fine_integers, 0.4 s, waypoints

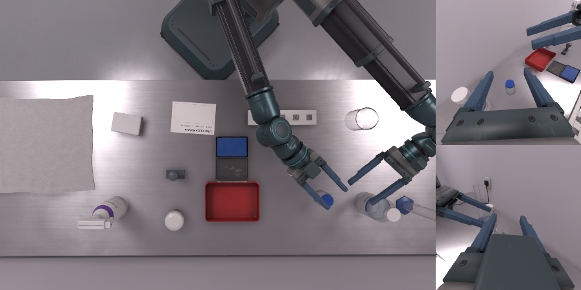R 372 767 276, -1 97 -24, 100 1 -1, 53. L 299 830 231, 91 4 -42, 4 -100 0, 69. Camera 483 454 1108, 1 1 -100, -70 71 0
37160,76710,27565,-13799,-13821,-10785,5300,29921,83027,23102,-26290,-498,-16766,6900

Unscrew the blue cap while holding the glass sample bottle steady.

37185,76696,17738,-13816,-13835,-10771,5300,29919,83019,13554,-26151,-494,-16978,6900
